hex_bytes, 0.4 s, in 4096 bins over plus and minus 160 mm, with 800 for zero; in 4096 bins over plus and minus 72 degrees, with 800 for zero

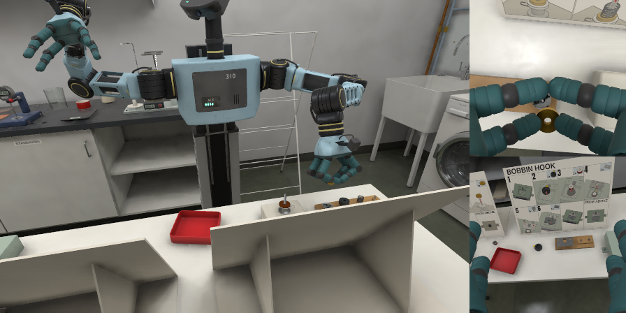R -398 41 626, 23 51 -83, -97 14 -18, 112, tips 19 -66 131, 19 66 131, -19 66 131, -19 -66 131. L 247 375 539, 9 93 -35, -96 -1 -27, 0, tips 19 8 107, 19 -7 105, -19 -13 109, -19 14 109. Base. Camera 485, -2 46 89, 100 4 0

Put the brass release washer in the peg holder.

8007FC7FF80080080000080080080080080080080080080080080080080E3AD8CF88A8076A1FEA800800800800800800800800800800800800800800800
